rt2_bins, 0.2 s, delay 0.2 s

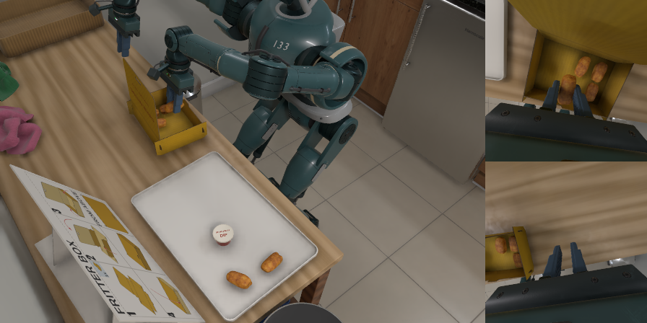R 427 -319 979, 22 -3 -98, 0 -100 3, 18. L 409 -60 930, 20 0 -98, -1 -100 0, 26. Base. Camera 841 818 1777, -41 -52 -75, -80 60 1

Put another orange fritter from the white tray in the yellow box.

0 128 128 128 128 128 128 213 127 126 127 128 128 128 196 128 128 128
